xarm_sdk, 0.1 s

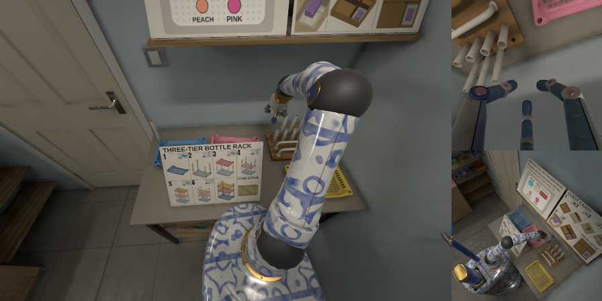R 639 -206 239, 51 -17 -84, 75 56 34, 38, tips 0 -27 146, 23 14 147, -23 14 146. Base. Camera 13 139 787, 60 -9 -80, -15 -99 0
arm.set_servo_cartesian([639.2, -206.3, 239.1, 158.1, 24.5, 117.2])
arm.set_gripper_position(225)
arm.move_thumb(0.0, -26.9, 146.4)
arm.move_index(23.2, 14.0, 146.8)
arm.move_middle(-22.7, 13.7, 146.1)
base.move(0.0, 0.0, 0.0)

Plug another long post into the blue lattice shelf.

arm.set_servo_cartesian([635.1, -250.3, 233.1, 163.4, 19.3, 115.2])
arm.set_gripper_position(227)
arm.move_index(24.0, 14.3, 146.8)
arm.move_middle(-22.6, 13.6, 146.1)
